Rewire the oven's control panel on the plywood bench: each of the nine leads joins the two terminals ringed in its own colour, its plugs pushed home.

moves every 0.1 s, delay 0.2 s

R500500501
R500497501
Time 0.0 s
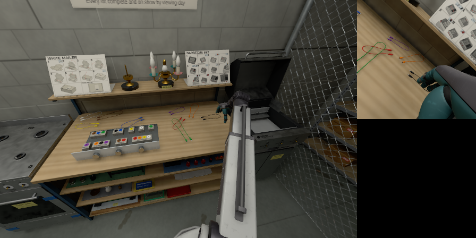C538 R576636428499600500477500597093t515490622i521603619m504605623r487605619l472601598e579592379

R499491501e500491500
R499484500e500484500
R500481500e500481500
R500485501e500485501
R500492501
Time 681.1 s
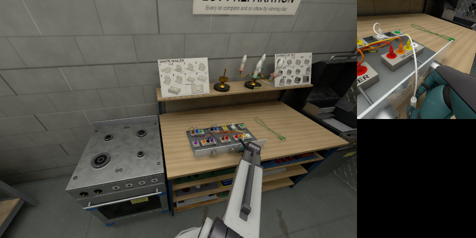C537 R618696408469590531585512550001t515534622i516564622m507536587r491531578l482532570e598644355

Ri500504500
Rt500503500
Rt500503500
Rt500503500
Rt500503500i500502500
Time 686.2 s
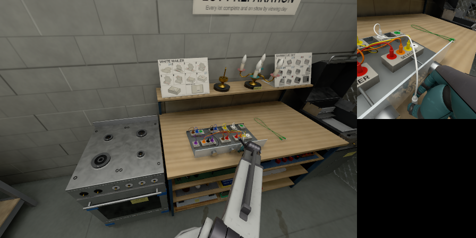C537 R618696408469590531585512550000t515539623i515566623m507534572r492528564l483531556e598643355

R501493498m500502506r500502507l500501507
R505479492i500497500m500501504r500501506l500501506
R509478486i500497500m500501503r500500505l500501506
R511491482499500501500i500497500r500500502
R509501485
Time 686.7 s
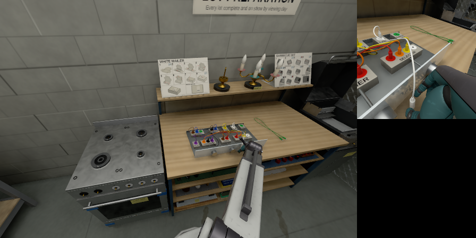C537 R619690405469590531586512550008t515529622i515569623m507536583r492531576l482531567e599638352

R504503493m500500502l500501502
R501501499500500500500
Rm500500502
hold
R498503503
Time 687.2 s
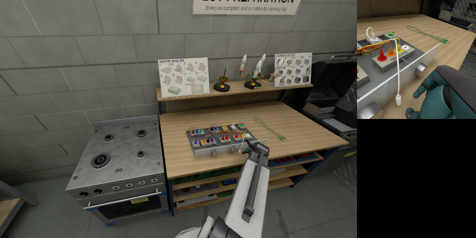C537 R623689400468590530585513550007t515529622i515567623m506536586r492531578l482532570e601638349

R496508507499499500500
R496511511499498500500
R496511512499497500500
R495509510
R494505509
R495502508
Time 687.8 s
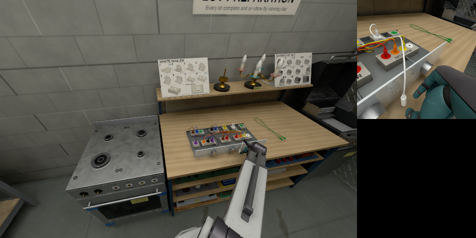C537 R621694404467590528584514553007t515529622i515567623m506536587r492531578l482532570e601641352

R496501507
R497501505
R498501504
hold
R499500501
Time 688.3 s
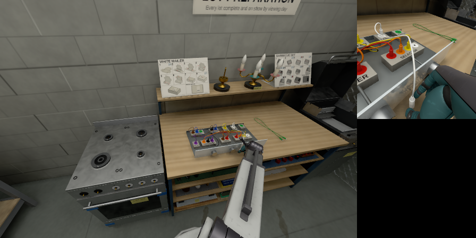C537 R619695407467590528584514553007t515529622i515567623m506536587r492531578l482532570e600642356

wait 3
Rt500503500i500499500
Rt500504500i500498500
Rt500504500
Rt500504500i501497499
Rt500504500i501496499
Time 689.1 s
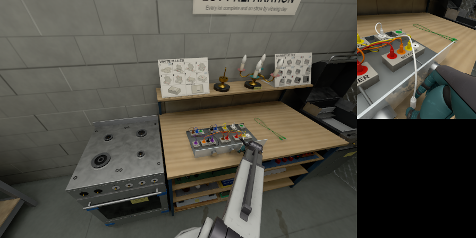C537 R619695407467590528584514553005t515531622i515566623m506536587r492531578l482532570e600642356

Rt500504500i500498500
Ri499503501
Rt499503500i499503501
Rt500504500i500499500
Ri501496499
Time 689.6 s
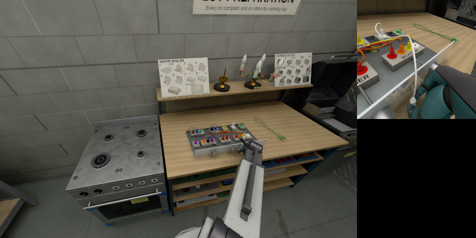C537 R619695407467590528584514553000t515536622i516563622m506536587r492531578l482532570e600642356

Rt500504500i501495499
Rt500501499i500499500
Rt500506497i500495499m500499498r500500498l501500499
Rt501511495i501491498m500498496r500499496l501499496
Rt502512495i502488497m500498496l502499496
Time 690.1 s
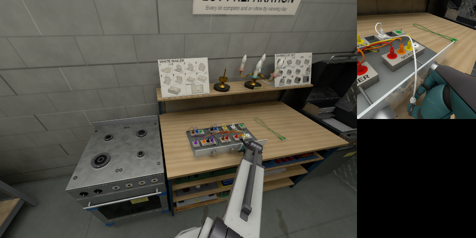C537 R619695407467590528584514553000t515538623i516563622m506536587r492531578l482532570e600642356

R500498501m500498496r500499496l502499496
R500496501t501511496m500498496r500499496l502500496
R499494501i501490498m500498496r500499496l501499496
R499493501m500498496r500499496l501499496
R500492501m500499496r500499496l500499496
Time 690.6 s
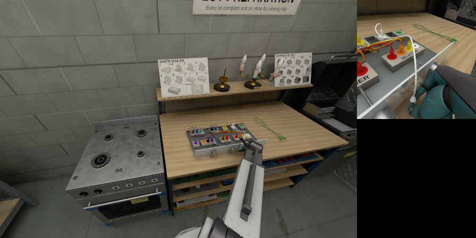C537 R619694407467590528584514553000t516539621i516561622m506534582r492530573l483531564e600641356

R500493501m500499496r500499496
Rm501499496r500499496l500500498
Rm501499496r500499496l501501498
Rm500499496r500500496
Rm500499496l500501499
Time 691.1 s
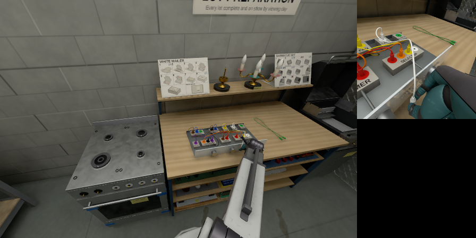C537 R619691407467590528584514553000t515539622i516561622m506533578r492528568l483530559e600639356

Rm500499496l500500499
R500498500
R501486498m500500497r500501498
R502472497
R502456501
R503447508501500499500
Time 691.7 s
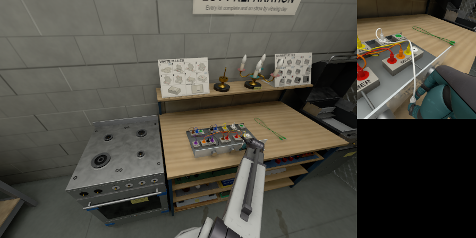C537 R619689407467590528584514553000t515539622i516561622m507532572r492528565l483531556e600637355

R511448519504500499500
R521456530507500498500
R530465538509500497500
R536474541510500497500
R540487541509501499500
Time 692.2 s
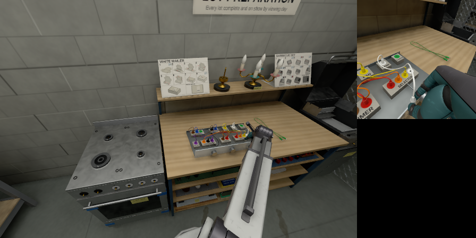C537 R626662416470589534584508554000t515539622i516561622m507532571r493529564l483531556e607616363

R543500541508501499500
R543516538506501500500
R538529532505502501500
R527538522
R516541512
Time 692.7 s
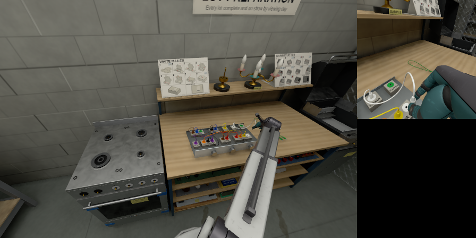C537 R648661437471584546585500553000t515539622i516561622m507532571r493529564l483531556e627622379

R506535505500501500500
R501526502
R499513501
R499505500
hold
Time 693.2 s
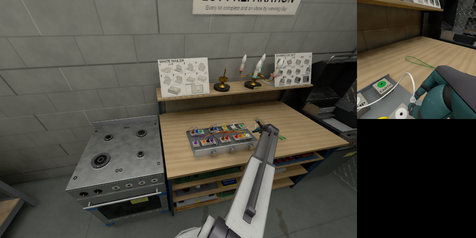C537 R654678441471583548585500552000t515539622i516561622m507532571r493529564l483531556e631635382

hold
R495504507500500501500t503515494i502488497r499500499l501500501
R492509513501500501500t504524488i504478492m500500501l501500502
R491512516t505529484i505472489m500501500
R491511514m500500499l500500501
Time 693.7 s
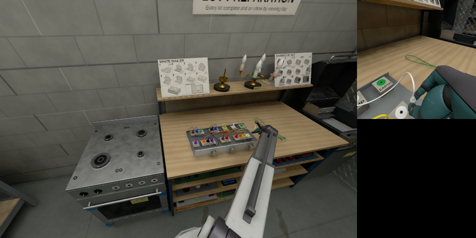C537 R653680443470583548585501552000t515539622i516561622m507532571r492529564l483531556e630637384

R493510509t504529484i503470487
R497510504t505529484
R500508501r500500498
R500505500
hold
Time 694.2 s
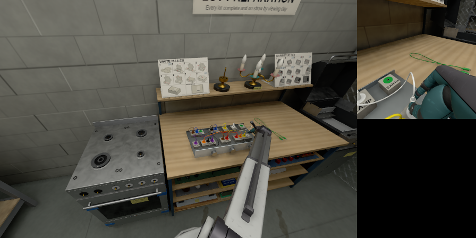C538 R651689445471582549586500551000t515541621i517561622m507532570r492529565l483531557e629646384

R499501500
hold
R499500501500500501500
hold
R500499501500500500500
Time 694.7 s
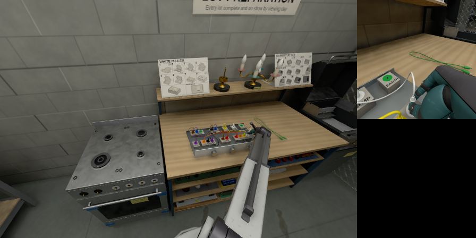C537 R650686448470582548585501552000t515541621i517561622m507532570r492529564l483531557e628643387

hold
hold
R499501499
R499502499
R499502500
R499503500t507529484
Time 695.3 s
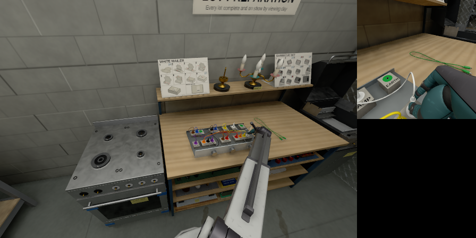C537 R650686448470582548585501552000t515541621i517561622m507532570r492529564l483531557e628643387

R499503500
R499504500
R499505501
R499505501
R499507501
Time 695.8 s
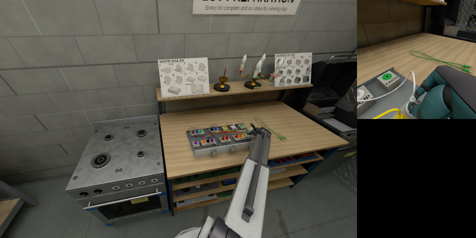C537 R650688447470582549585501552000t517541621i517561622m507532570r492529564l483531557e628645387

R499508501
R498509501
R498509501
R498508502t503528484
hold
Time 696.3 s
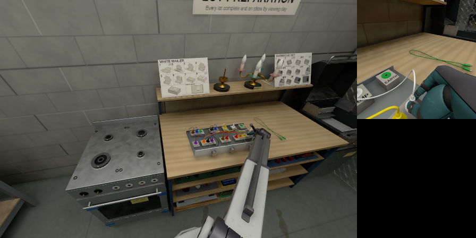C537 R650690447470582549586500552000t518541621i517561622m507532570r492529564l483531557e628647387

hold
R498504502t501515493i502484495r500500499
R498502502t500500501i500499500r500500501
R498501502t500499500i500501500r499500500
Rr500500499
R499500501t500500499r500500499
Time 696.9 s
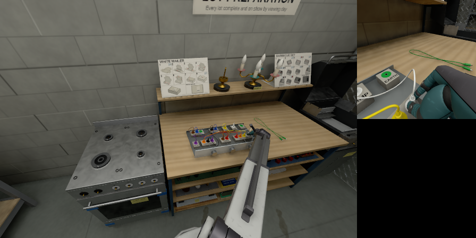C537 R650690448470582549586500552000t518540622i517562622m507532570r492529565l483531557e628646387

Rt500499499i500501500
Rt500495499i499504500m500500501r500500501l500500501
Rt499491500i499505500m500501508r500500503l500499505
Rt498492501m500501511r499501509l500501509
Rt498495501i499501500m500501507l500501506
Ri499499500m500500506r499501506l500501504
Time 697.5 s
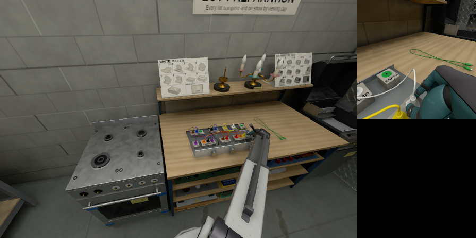C537 R650690447470582548585501552002t517533621i516567623m507533574r492529567l482530559e628646387

Rt499500500i500497500m500501505r500502504l500501506
R500498500t499499500i500498500m499503507r500501503l500501506
R504487494r500501503l500501502
R507475487l500501502
R507463487l500501502
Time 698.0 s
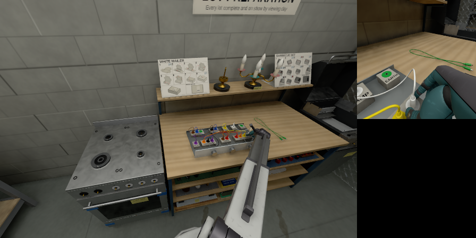C537 R650690447470582548585501552005t516530622i516566623m507534584r492531576l482531568e628646387

R505457491
R502463495
R500474499
R500486501
hold
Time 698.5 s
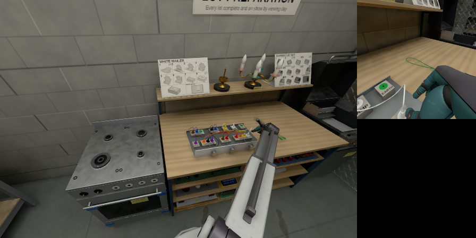C537 R653671442470582548585501552007t515529622i515566623m506536587r491531578l482532570e631628381

hold
hold
B500499500
B500495500
B500489500
B500483500
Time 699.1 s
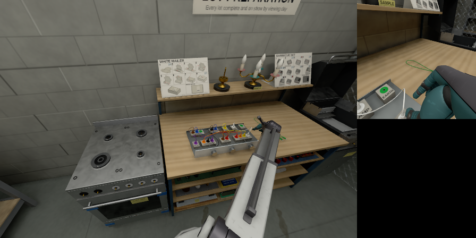C537 R654668442470582548585501552007t515529622i515566623m506536587r491531578l482532570e632628382

B499478500
B499472500
B499467500
B499462500
B499458500
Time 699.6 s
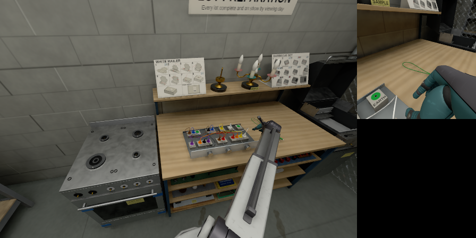C538 R656669441470582548585501552007t515529622i515566623m506536587r491531578l482532570e634628381

B499453500
B499449500
B499445500
B499442500
B499439500
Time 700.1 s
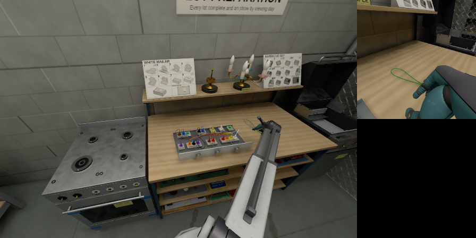C539 R661675437470582549586501551007t515529622i515566623m506536587r491531578l482532570e641634377

B499438500
B498435500
B498434500
B499433500
B499433500
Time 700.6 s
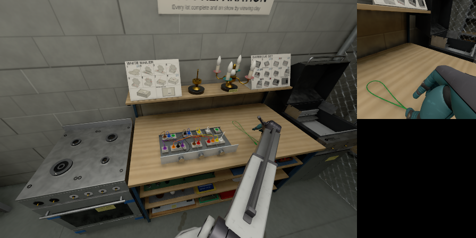C537 R660670439470582549586501551007t515529622i515566623m506536587r491531578l482532570e640629380

B498433500
B498433500
B499435500
B499436500
B498438500
